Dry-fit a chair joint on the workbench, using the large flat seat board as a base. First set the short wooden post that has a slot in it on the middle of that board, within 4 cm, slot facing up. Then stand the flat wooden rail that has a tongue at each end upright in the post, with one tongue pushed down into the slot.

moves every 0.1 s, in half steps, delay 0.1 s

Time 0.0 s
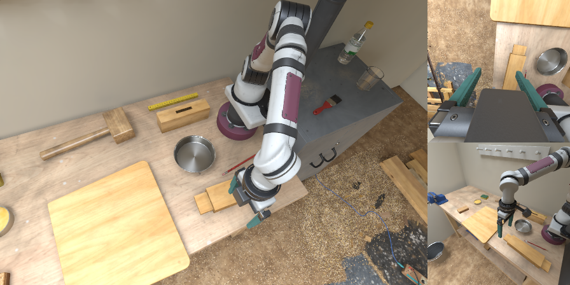C558 R536647295500600500454500589080

hold
R495502506
R486504515500500498500
R470510533502500496500
R454516551503500494500
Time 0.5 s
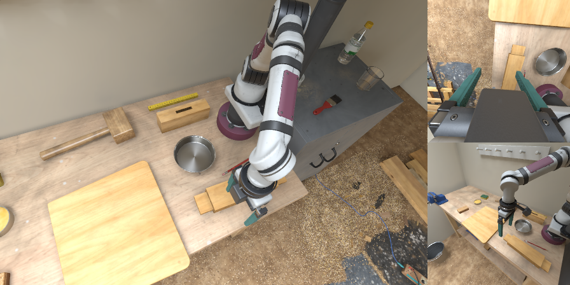C558 R533648299501600500454500589080

R444520568505500493500
R437522579505500493500
R436524587505500493500
R439524592507500493500
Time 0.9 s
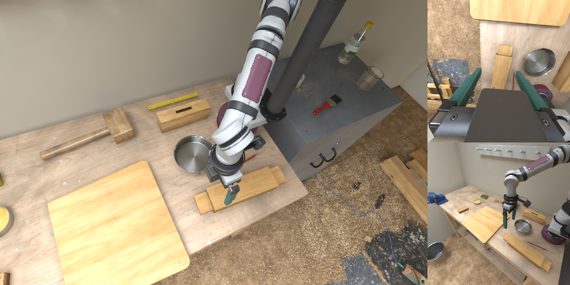C558 R520653314508600502455501589080

R443524594507500493500
R445524596507500493500
R450526599507500493500
R454526601507500493500
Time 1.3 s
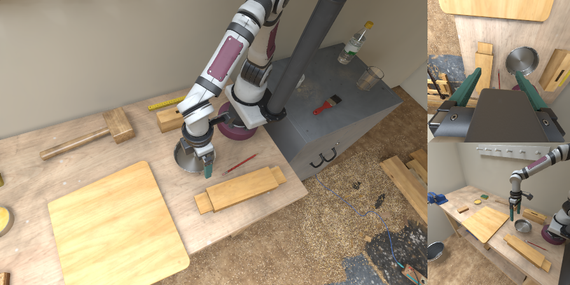C558 R509658334514599505455502589080

R458526602507498493500
R462526604509498493500
R468526607509500493500
R472526607509500491500
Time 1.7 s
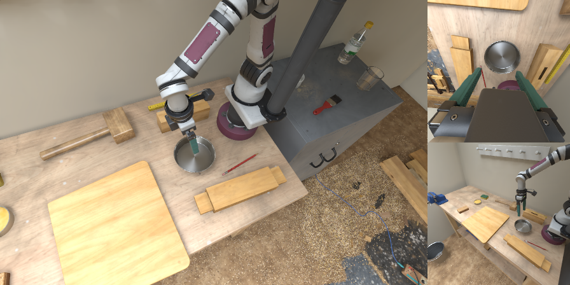C558 R501663356520598509455501589080

R476526608507498491500
R480528608507498491500
R484528609509500491500
R488530609509500491500
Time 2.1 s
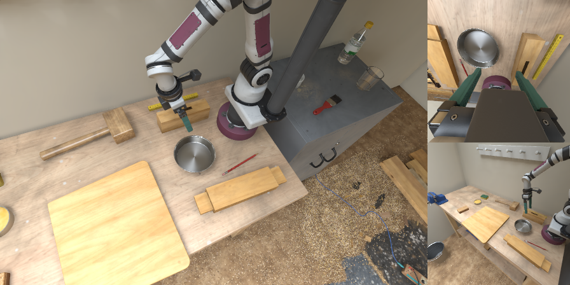C558 R497669378528595512455502589080

R493538600509498493500
R496546586509498493500
R497544562
R500534536504500498500
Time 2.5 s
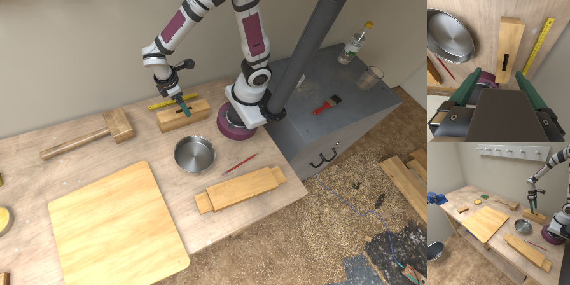C558 R496678396533593515454501589080

R500520518504500498500
R499510508
hold
hold
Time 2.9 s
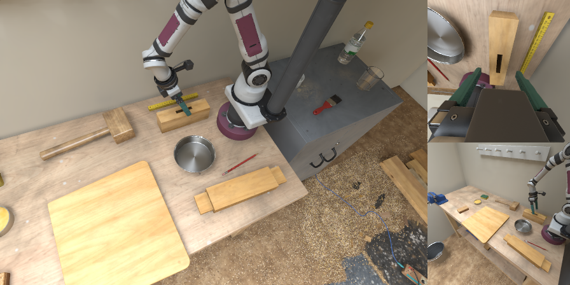C558 R496681398534593517455500589080

R498502500
R500510500
R502520502
R504538502
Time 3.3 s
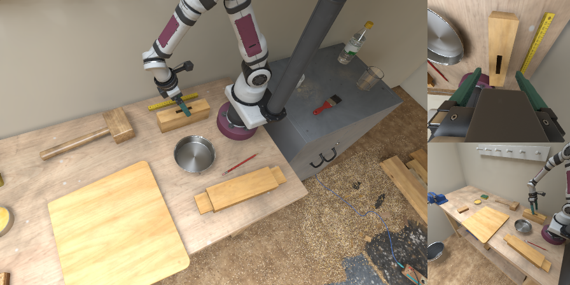C558 R496683399534593517454500589080

R506554503500500500494
R507562505
R506558505500500502488
R504542502
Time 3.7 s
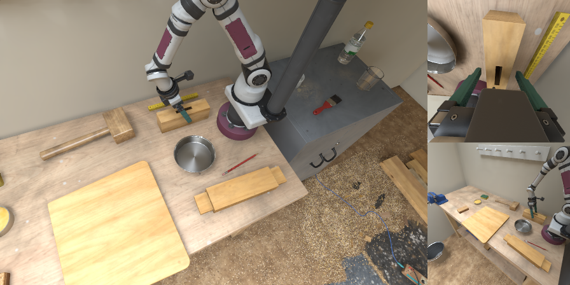C558 R497695399534592517455500589068

R502526500
R500512500
R500504500
hold
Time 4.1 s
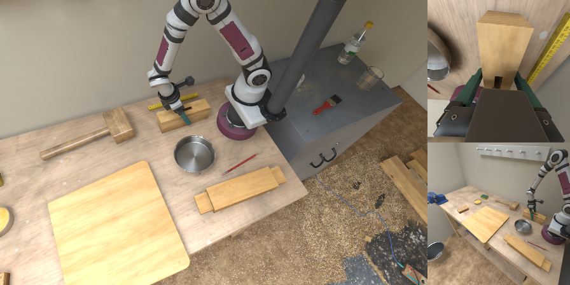C558 R497699400533593517454500589068

R500500500500500500460
R500500500500500500460
R500500500500500500460
R500500500500500500460
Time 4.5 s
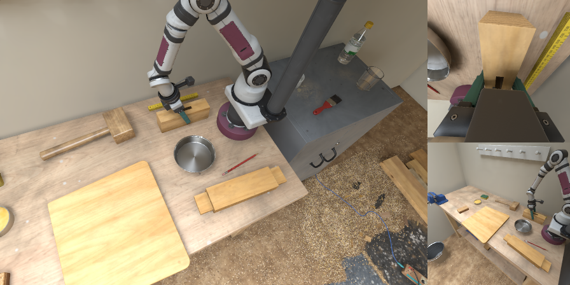C558 R497699400533593517454500589050

R500500500500500500490
R500500500500500500490
R500500500500500500490
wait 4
R500486500
R500468500
R496438498500502500500
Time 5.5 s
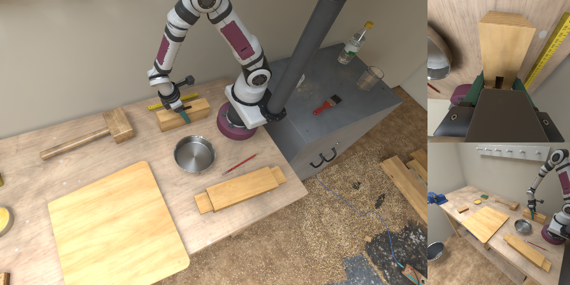C558 R497696400533593517454500589050

R489416489500506500500
R468420464500520498500
R447440440500534498500
R433466420500544500500
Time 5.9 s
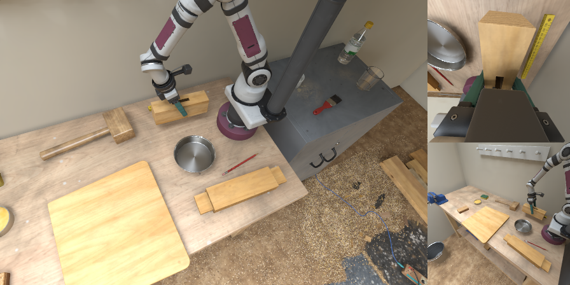C558 R491680393536592513467500594050

R428488409498548502500
R429498401498550502500
R431500396498548502500
R438498394498546502500
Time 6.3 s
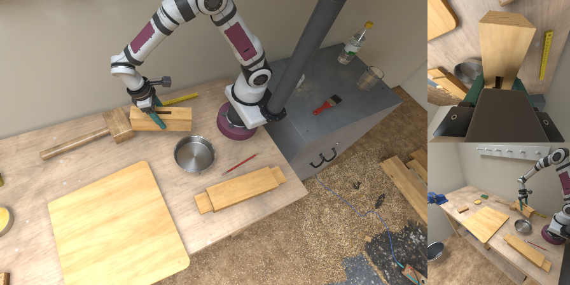C558 R477679373538593500501499600050

R442498391498548502500
R446498389498548502500
R451498386498546502500
R455498384498544502500
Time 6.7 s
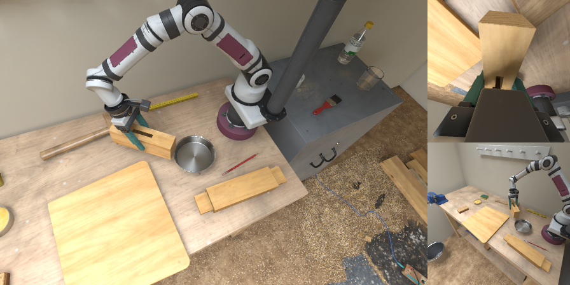C558 R465679350535593488534499594050

R461498383498544500500
R465500381498544500500
R469498380498544502500
R473498380498542502500
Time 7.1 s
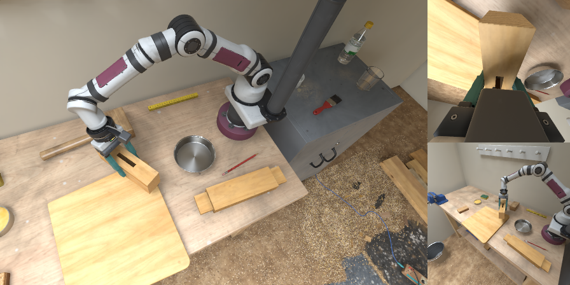C558 R458679326530593478561499579050

R480498379498542502500
R484498377498542502500
R488502380498540502500
R492520394498536502500
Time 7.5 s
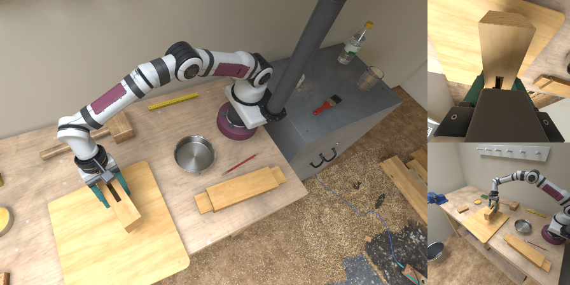C558 R455679301522593471582499558050

R496536413498530502500
R498536443498520500500
R499526472
R497514488498504500500
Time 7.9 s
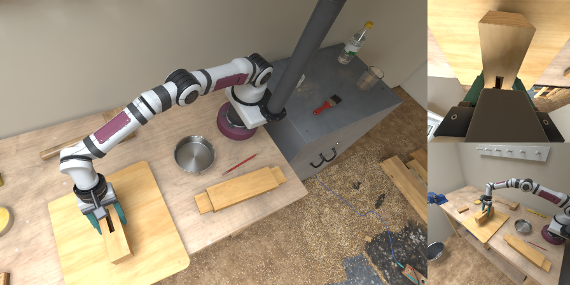C558 R454687289517593467589499545050

R498506496
R498502498
hold
R500498500
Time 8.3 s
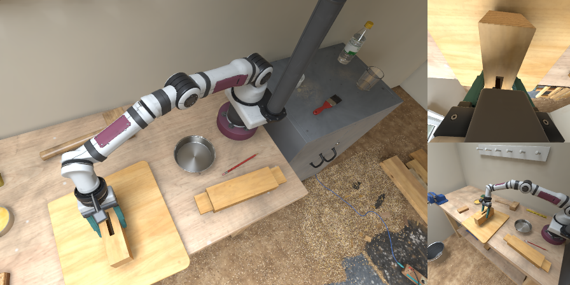C558 R454688288517593467590500544050

hold
hold
R500500500
R500506500
R500512500
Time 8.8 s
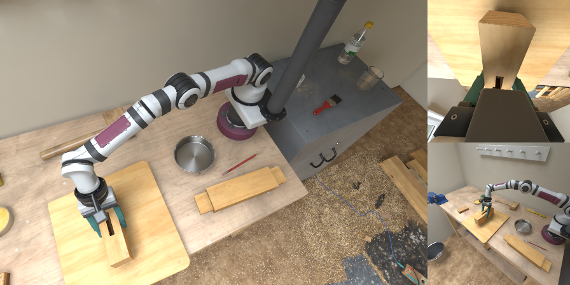C558 R454688288517593467590500544050

R500518502
R500520502
R498516500
R500510500
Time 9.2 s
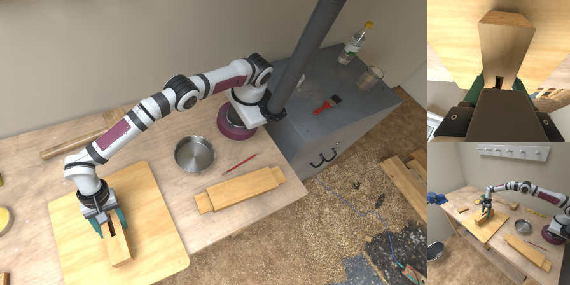C558 R454693288517593467590500544050

R500506500
hold
hold
R500502500500500500530
R500500500
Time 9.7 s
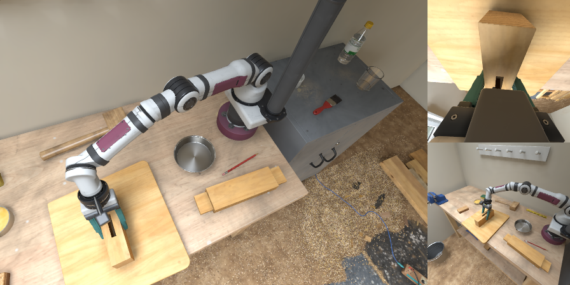C558 R454693288517593467590500544050

hold
hold
hold
hold
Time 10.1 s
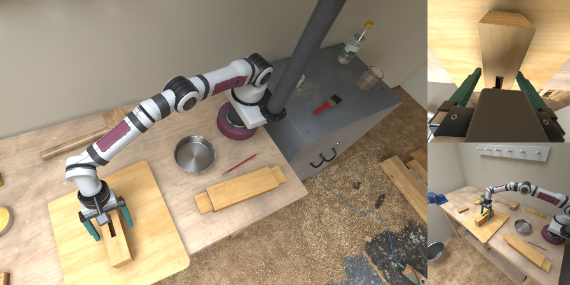C558 R454693288517593467590500544080

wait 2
R500486500
R502468500500498500500
R508440501500496500500
R518422504498488500500
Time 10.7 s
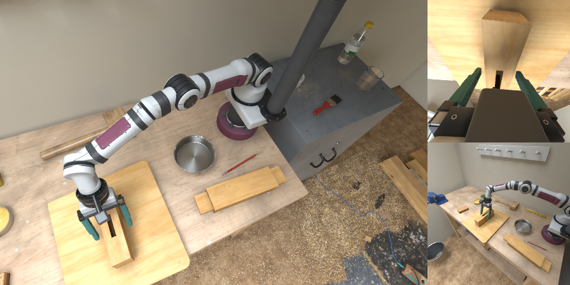C558 R455687288517593467589500545080

R547434513496470498500
R576460521496452496500
R592486525495442493500
R596502527493440491500
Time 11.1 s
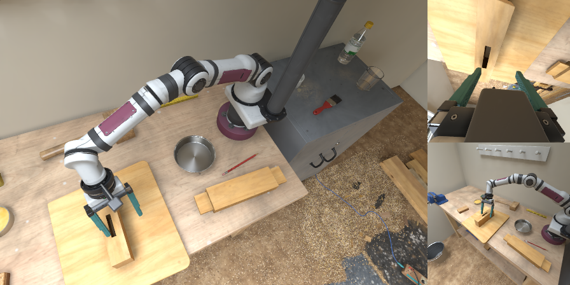C558 R468677291528591470572501569080

R593512529493440487500
R593512533494438485500
R591512535494440483500
R588510536494440481500
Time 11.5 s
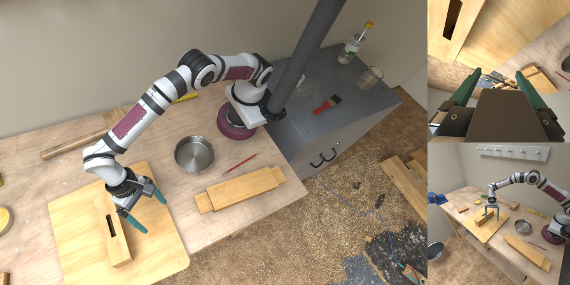C558 R487679298546587481537501593080

R586510538497440477500
R586512540499442478500
R582510542501442476500
R580512543503442474500
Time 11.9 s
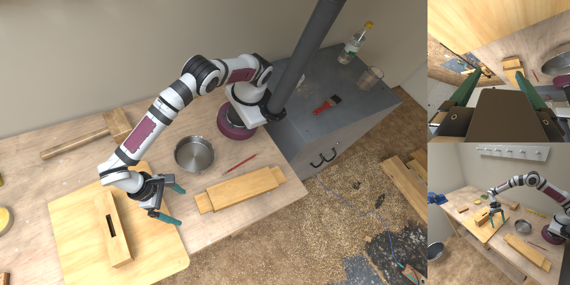C558 R504681306562578502496500600080

R572522542505446476500
R562530539506454479500
R543532527506468485500
R522526515503482490500
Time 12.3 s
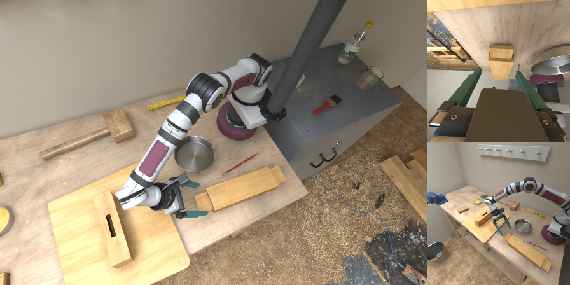C558 R517686313568568526464500593080

R509518507500492496500
R504510502
hold
R500500500
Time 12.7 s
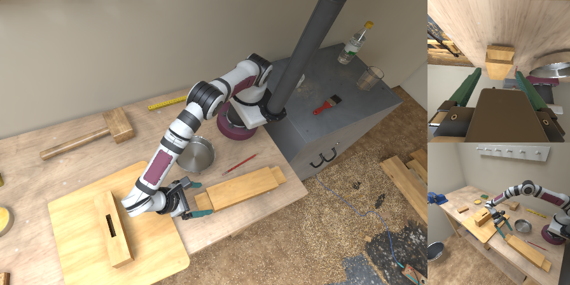C558 R518689314568567529461500592080

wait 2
R502506500
R504516502
R506532503
R508544503
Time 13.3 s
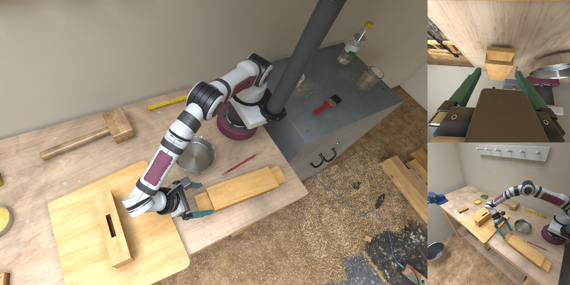C558 R519691314568567529461500592080

R510550503
R510548503500500500500
R506536503
R502522502
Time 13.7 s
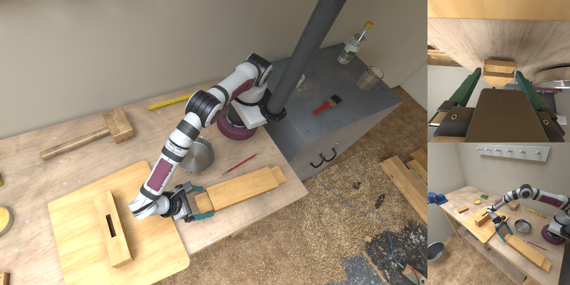C558 R521701315569567529461500592080

R500510500
hold
hold
R500500500500500500460
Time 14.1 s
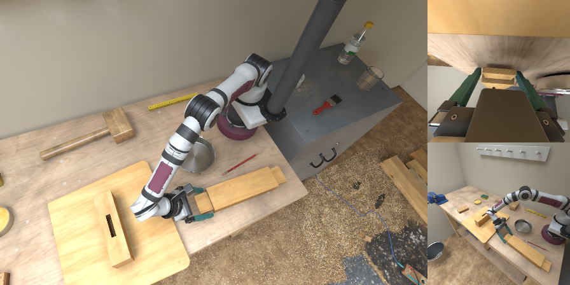C558 R521703315568567529461500592080

R500500500500500500460
R500500500500500500460
R500500500500500500460
R500500500500500500460
R500500500500500500490
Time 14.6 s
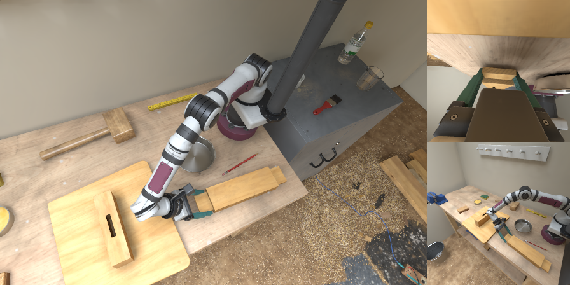C558 R521703315568567529461500592064

R500500500500500500490
R500500500500500500490
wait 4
R500490500500500504500
R500478500497500510500
R500458500494500517500
R498440500489500523500
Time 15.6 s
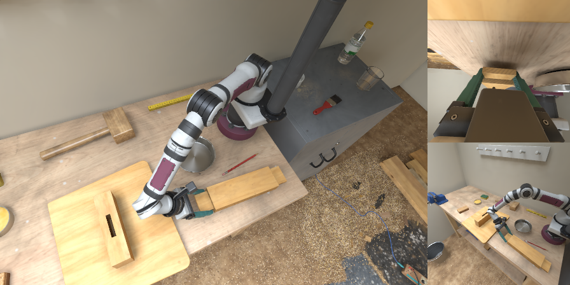C558 R521699315563573527461500592064

R496418498487500529500
R496400498486498535500
R496390500486498539500
R498388500486500539500
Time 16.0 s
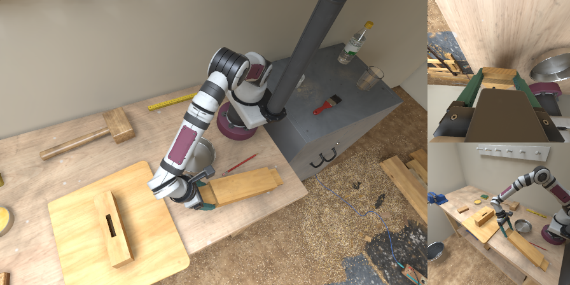C558 R520680315541590517460500592064

R498388498484500538500
R496390498484500538500
R496396500484500538500
R496404500484502538500
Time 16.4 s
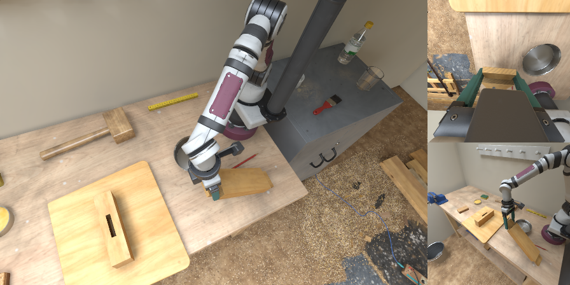C558 R519658315512599505460500592064

R496410498483502540500
R496418498483500540500
R496428498481500540500
R496436498481500540500
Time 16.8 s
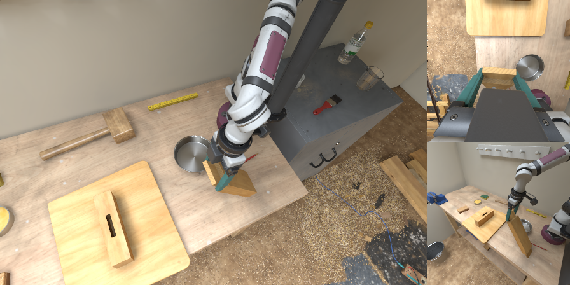C558 R518641314480598491460500592064

R498444498483500540500
R498446498484500538500
R496430498484500536500
R492410497486500533500
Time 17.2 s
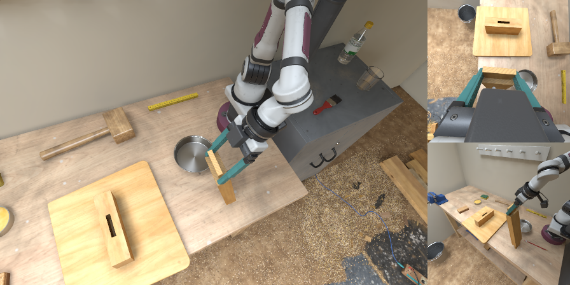C558 R517629314452585479460500592064

R481398492487500527500
R463398486488498519500
R438412479488498515500
R415432472486498515500
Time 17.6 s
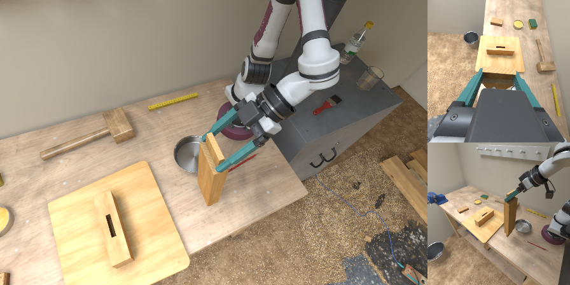C558 R509609311439574472459500591064

R401452469486498513500
R397466470489498511500
R392478474489498509500
R390488477489498507500
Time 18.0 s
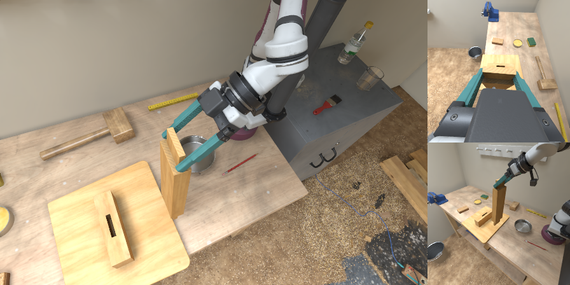C558 R488601304434566464457507590064

R391494482493498505500
R395498484495500506500
R409504488496500504500
R424508491
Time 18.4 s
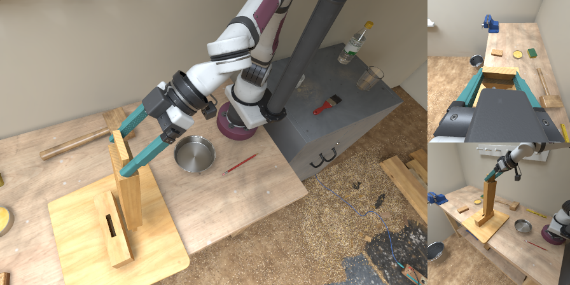C558 R466601301433562460456511589064

R450508496500500502500
R472506497
R486504498
hold
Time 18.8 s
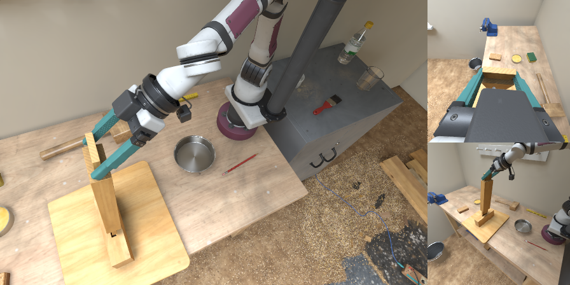C558 R459603300432562460456510589064

R498498500
hold
hold
R500498500498500502500
R498500498
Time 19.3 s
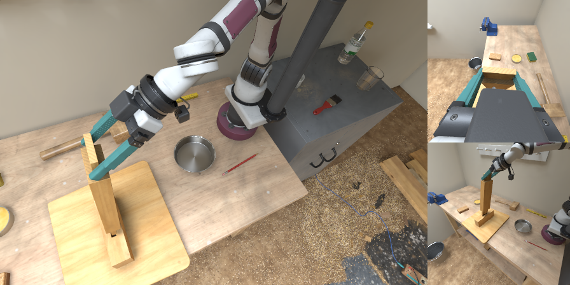C558 R458603300432561460456510589064

R496502498
R496504498
R494504495
R494504495
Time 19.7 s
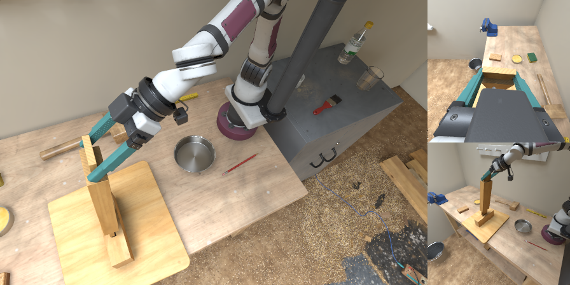C558 R457604299432561460456510589064

R494504495
R494504495498502500500
R496504496
R500502498
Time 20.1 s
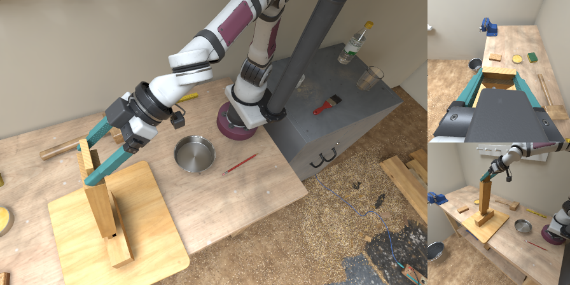C558 R456606298432561460457511590064

R500502500
R500502500
R500504500
R500504500
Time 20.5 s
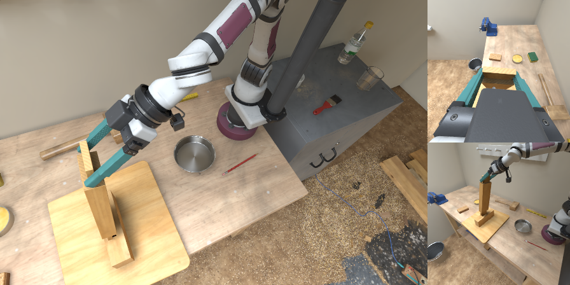C558 R456607298432561460457511590064

R500498500
hold
hold
hold
